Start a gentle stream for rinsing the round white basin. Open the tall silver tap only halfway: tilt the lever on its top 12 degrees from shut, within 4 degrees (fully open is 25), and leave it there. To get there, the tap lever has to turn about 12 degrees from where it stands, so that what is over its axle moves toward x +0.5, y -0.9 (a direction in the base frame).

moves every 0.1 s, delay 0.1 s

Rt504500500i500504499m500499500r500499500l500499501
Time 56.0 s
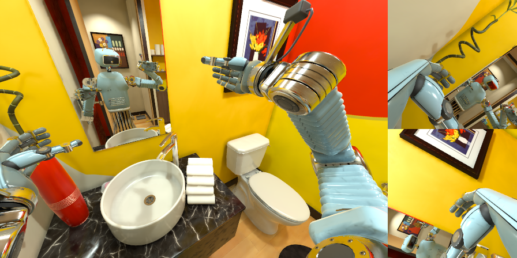C527 R514500357409483537535513593108t516523626i525655627m507655627r489656622l472656603e591558313 L410543323532493594595504468108t516477626i525345627m507345627r489344622l472344603e421612229

Rt508507502i501511495m500489502r500492502l497503498
Rt508507502m501489502r500489504l494502498
Rt509512503i500510494m502489502r499489503l493502499
Rt509513502i500510494m501489501r497489503l497491508
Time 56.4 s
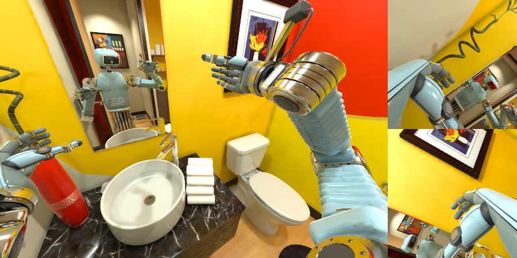C527 R514500357409483537535513593108t524529628i526665623m507645629r489647625l468656603e591558313 L410543323532493594595504468108t516477626i525345627m507345627r489344622l472344603e421612229

Rt509516501i500510494m500489501r497489502l497491507
Rt506517500i501510493m499489500r498489502l497491507
Rt504517499i501509493m499489500r500489501l498490506
Rt502517498i501509492m499489499r501489501l498490506
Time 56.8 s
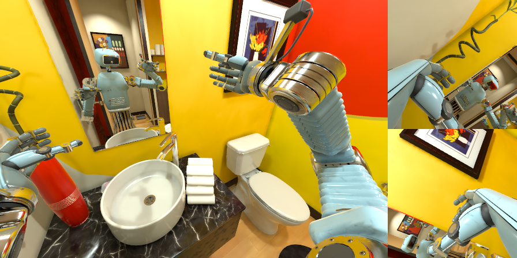C527 R514500357409483537535513593088t534550629i526679614m507630630r486632628l464643613e591558313 L410543323532493594595504468108t516477626i525345627m507345627r489344622l472344603e421612229

Rt501517497i501509492m500489499r501489500l499491505
Rt501517497i501509492m500490499r501489500
Rt501517497i501508491m500490498r501489500l500497501
Rt501517497i501508491m499490498r501489499l501496502
